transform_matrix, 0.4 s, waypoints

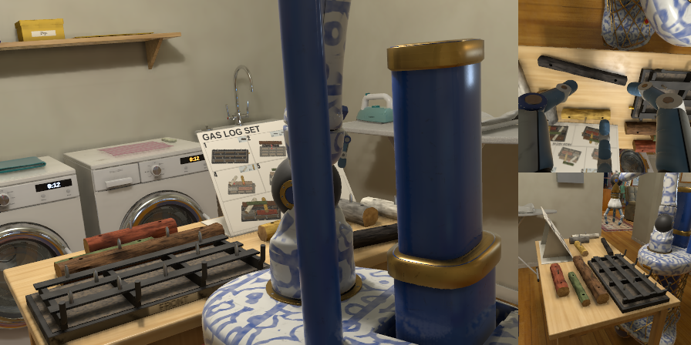R 226 -274 216, 0 0 -100, 72 69 0, 80, tips 0 -53 147, 40 23 147, -40 23 147. Base. Camera -459 715 452, 64 -74 -20, -77 -64 -9
matrix: -0.695 0.719 0.000 0.226 0.719 0.695 0.000 -0.274 0.001 0.000 -1.000 0.216; gripper: 0.080; thumb: 0.000 -0.053 0.147; index: 0.040 0.023 0.147; middle: -0.040 0.023 0.147
base: 0.000 0.000 0.000

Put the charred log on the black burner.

matrix: -0.455 0.891 -0.005 0.224 0.891 0.455 -0.005 -0.288 -0.003 -0.007 -1.000 0.197; gripper: 0.069; thumb: 0.000 -0.043 0.147; index: 0.037 0.021 0.147; middle: -0.037 0.021 0.147
